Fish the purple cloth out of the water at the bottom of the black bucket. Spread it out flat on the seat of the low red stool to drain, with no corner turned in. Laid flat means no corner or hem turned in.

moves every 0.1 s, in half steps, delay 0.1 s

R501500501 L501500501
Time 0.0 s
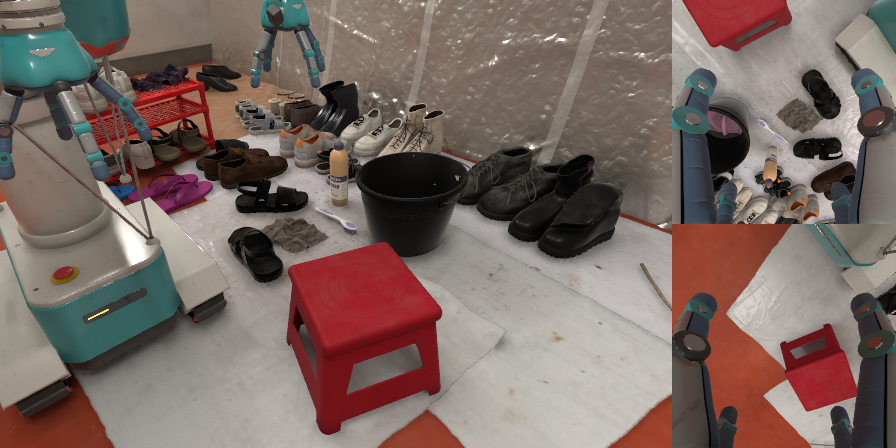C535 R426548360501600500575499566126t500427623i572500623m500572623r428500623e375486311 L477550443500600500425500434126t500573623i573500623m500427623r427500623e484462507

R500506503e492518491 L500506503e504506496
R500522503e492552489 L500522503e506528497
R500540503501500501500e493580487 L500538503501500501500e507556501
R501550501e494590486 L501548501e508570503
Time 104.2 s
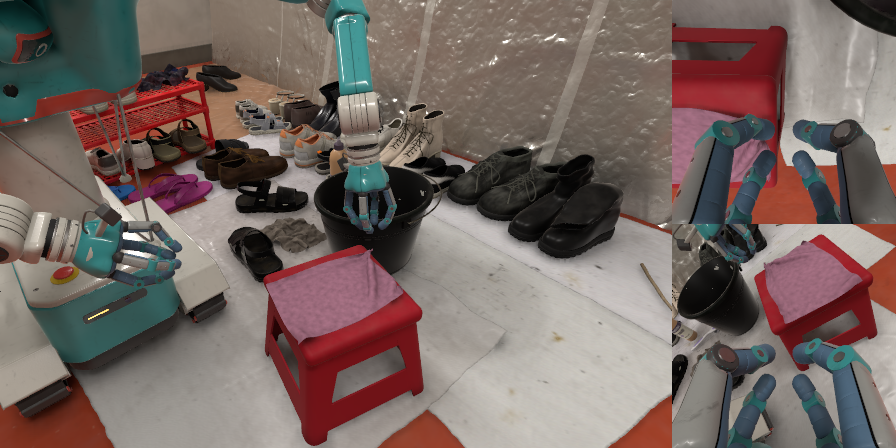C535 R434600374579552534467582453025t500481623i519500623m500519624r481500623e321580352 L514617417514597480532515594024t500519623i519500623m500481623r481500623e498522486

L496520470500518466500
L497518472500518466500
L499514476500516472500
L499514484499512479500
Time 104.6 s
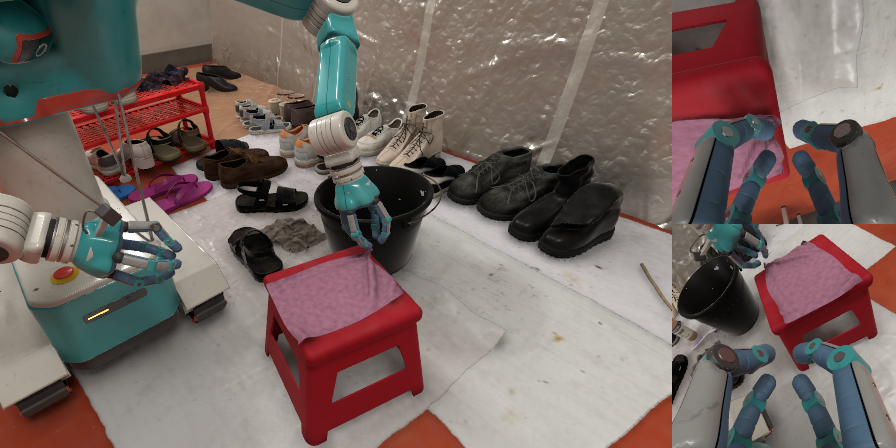C535 R434600374579552534467582453025t500481623i519500623m500519624r481500623e321580352 L514620410535591476547505588024t500519623i519500623m500481623r481500623e496531483

L500518492500506489500
L499524499
L500522500
L500516503
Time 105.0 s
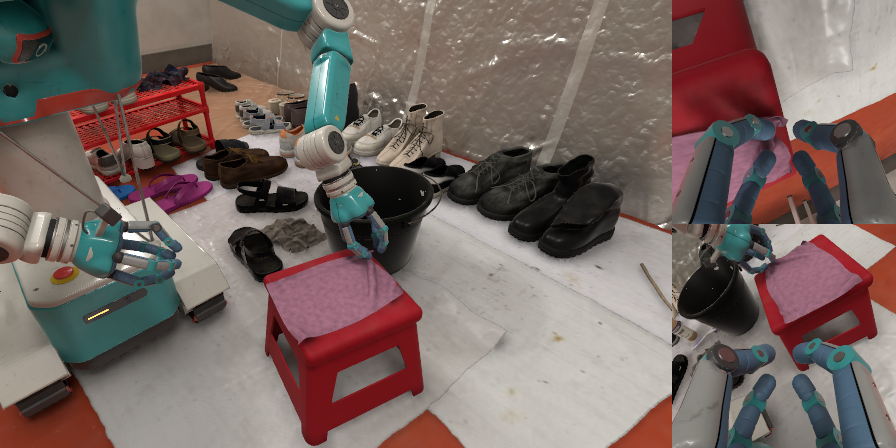C535 R434600374579552534467582453025t500481623i519500623m500519624r481500623e321580352 L514624408542587474552500585024t500519623i519500623m500481623r481500623e494537482

L500510508i500500501
L498506513
L497504517
L496502521i505500503
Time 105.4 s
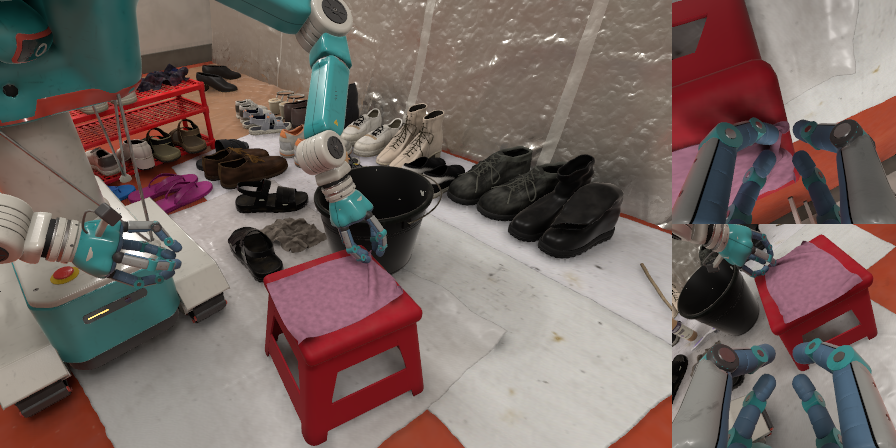C535 R434600374579552534467582453025t500481623i519500623m500519624r481500623e321580352 L513626409542587474552500585024t500519623i515500621m500481623r481500623e493538482

L496502521i507500503
L497502517i508500503
L497496511i508500503
L499486507i509500503
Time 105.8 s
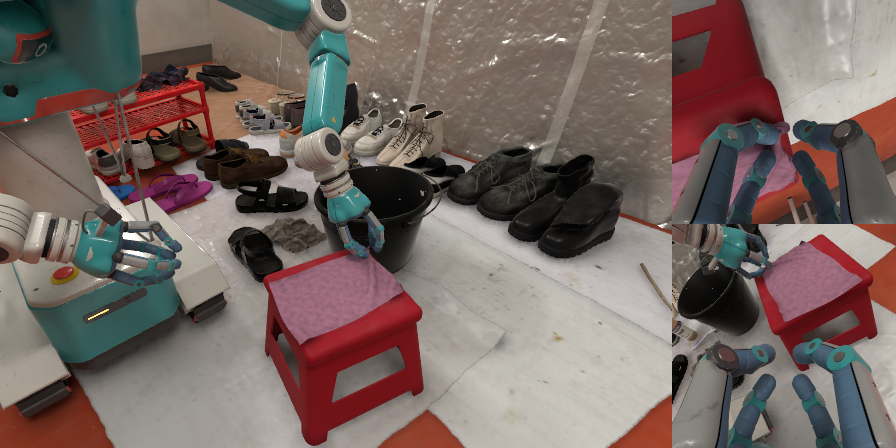C535 R434600374579552534467582453025t500481623i519500623m500519624r481500623e321580352 L512626412542587474552501585024t500519623i515500622m500481623r481500623e493536485

L504472496i508500503
L511464480i502500501
L522468456i498500499
L530478437i496500498
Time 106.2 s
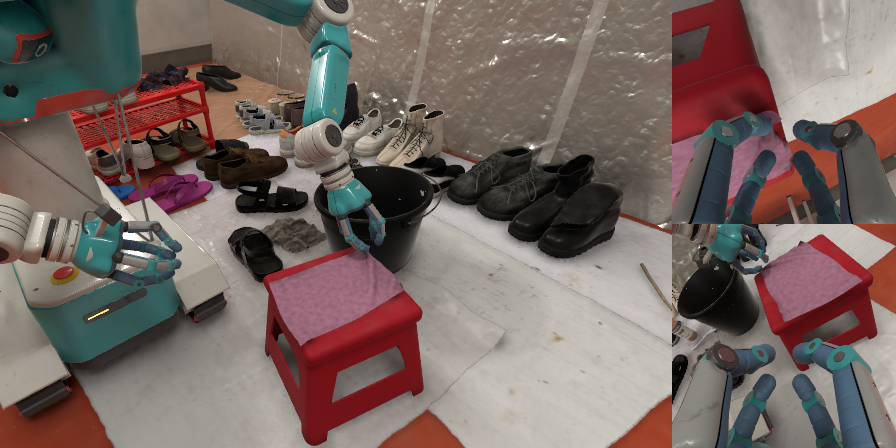C535 R434600374579552534467582453025t500481623i519500623m500519624r481500623e321580352 L513620410542587474552500586024t500519623i523500625m500481623r481500623e495533483

L536490425e515512438
L534498424e510514434
L530502434
L523502449499500499500
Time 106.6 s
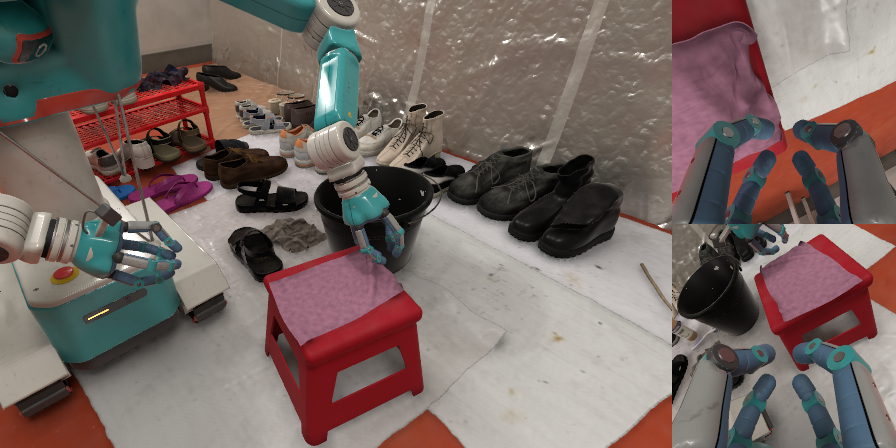C535 R434600373579552534467582453025t500481623i519500623m500519624r481500623e321580352 L520618396542587474552500585024t500519623i519500623m500481623r481500623e497536473

L513502473
hold
hold
hold
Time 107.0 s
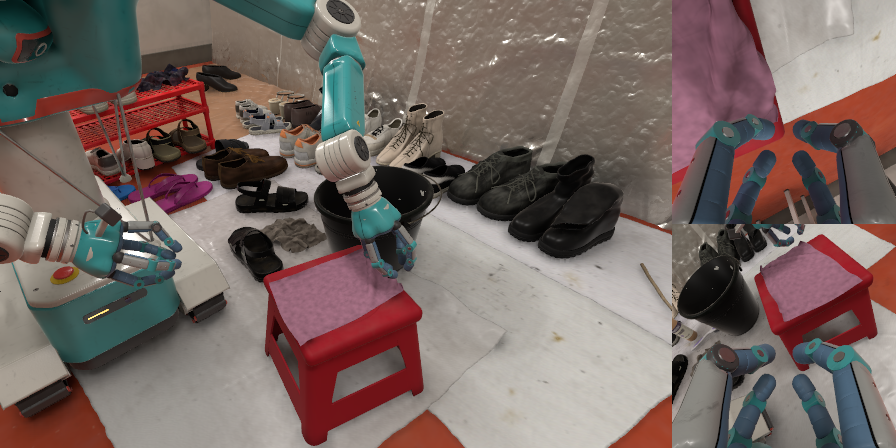C535 R434600374579552534467582453025t500481623i519500623m500519624r481500623e321580352 L523618389543587474552500586024t500519623i519500623m500481623r481500623e497538467

L507510490
L514522480
L514528477
L511528483
